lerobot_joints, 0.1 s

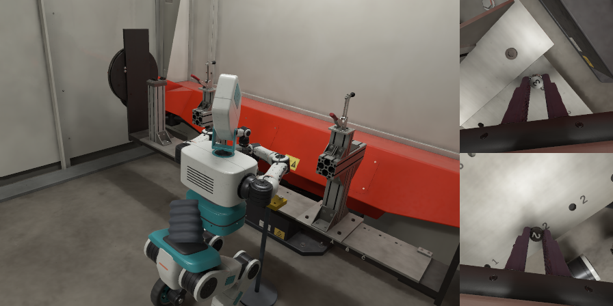R joints 90 -17 -101 52 -83 81 112, 472 134 32, 0 0 -100, -70 -72 0, 23. L joints 86 28 -93 36 92 -85 -114, 631 347 32, 0 0 -100, 85 -52 0, 24. Torso joints 47. Base. Camera -952 -945 1043, 68 61 -41, 69 -72 7
{"right_j1.pos": 90.2, "right_j2.pos": -16.7, "right_j3.pos": -101.1, "right_j4.pos": 51.7, "right_j5.pos": -82.8, "right_j6.pos": 81.5, "right_j7.pos": 111.8, "right_grip.pos": 18, "left_j1.pos": 86.4, "left_j2.pos": 27.9, "left_j3.pos": -92.7, "left_j4.pos": 36.0, "left_j5.pos": 91.6, "left_j6.pos": -84.9, "left_j7.pos": -113.6, "left_grip.pos": 18, "t1.pos": 47.3, "forward.pos": 0.0, "left.pos": 0.0, "turn_left.pos": 0.0}

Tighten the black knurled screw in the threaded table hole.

{"right_j1.pos": 90.6, "right_j2.pos": -16.7, "right_j3.pos": -101.9, "right_j4.pos": 51.5, "right_j5.pos": -81.9, "right_j6.pos": 81.0, "right_j7.pos": 140.9, "right_grip.pos": 11, "left_j1.pos": 86.2, "left_j2.pos": 28.0, "left_j3.pos": -92.2, "left_j4.pos": 36.1, "left_j5.pos": 91.2, "left_j6.pos": -84.9, "left_j7.pos": -142.5, "left_grip.pos": 11, "t1.pos": 47.9, "forward.pos": 0.0, "left.pos": 0.0, "turn_left.pos": 0.0}
